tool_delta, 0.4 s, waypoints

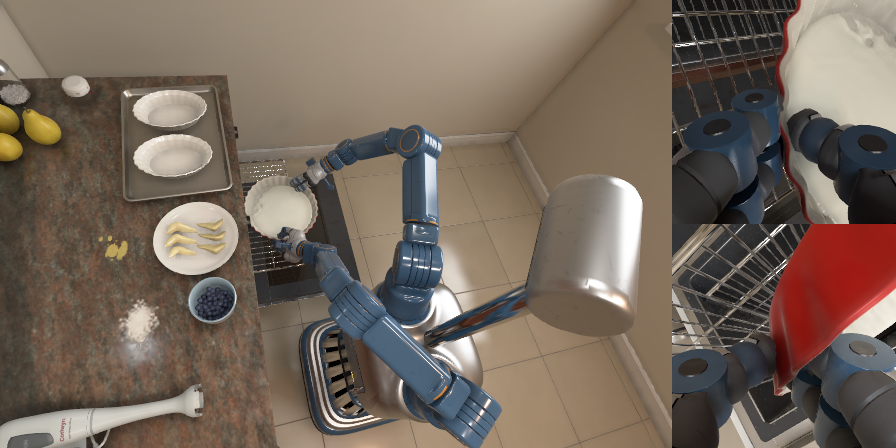R 59 1124 740, -73 64 -26, -20 -56 -81, 0, tips 0 -13 115, 15 8 119, -15 9 119. L 13 1124 506, -58 64 51, 11 -55 82, 0, tips 0 12 115, 15 -8 120, -15 -9 120. Camera 1792, 16 88 45, 98 -17 0

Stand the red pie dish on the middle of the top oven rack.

R465498583500499501501t500518486i501484489m500482488 L533471558504505494500t499478479i501516490m504514493
